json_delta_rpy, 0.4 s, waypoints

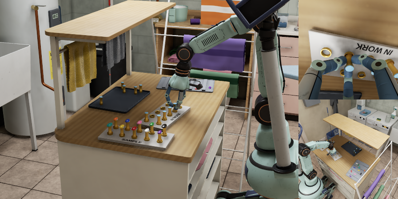R 377 20 893, 16 2 -99, 45 89 9, 11, tips 0 -12 146, 14 8 146, -11 7 145. Base. Camera -60 1735 1600, 29 -89 -36, -95 -31 0

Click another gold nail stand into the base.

{"arm": {"position": {"x": 12.1, "y": -11.2, "z": 33.2}, "grip": 0.27, "thumb": {"thumb_x": 0.0, "thumb_y": -15.4, "thumb_z": 0.1}, "index": {"index_x": 9.7, "index_y": 5.5, "index_z": -0.1}, "middle": {"middle_x": -12.5, "middle_y": 7.5, "middle_z": 1.0}}, "base": {"forward": -0.8, "left": 0.1, "turn_left": 0.0}}
